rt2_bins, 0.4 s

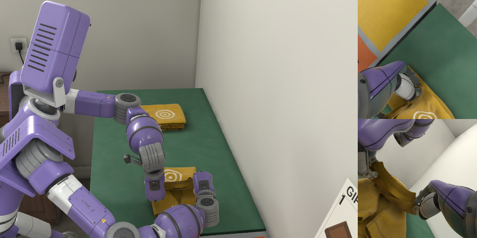R 593 -118 65, 28 63 -73, 12 73 68, 0, tips 16 45 122, 22 58 126, 4 55 124, -12 52 122. L 432 -91 64, 26 73 -63, 8 63 77, 0, tips 17 -43 122, 21 -57 125, 4 -52 124, -12 -50 122. Base. Camera 148 -1158 985, 28 82 -50, 95 -30 4

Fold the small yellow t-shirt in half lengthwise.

0 127 119 139 130 128 128 255 128 128 128 128 128 128 128 128 128 128 128 128 126 117 139 130 128 130 255 128 128 128 128 128 128 128 128 128 128 128 128 128 128 128
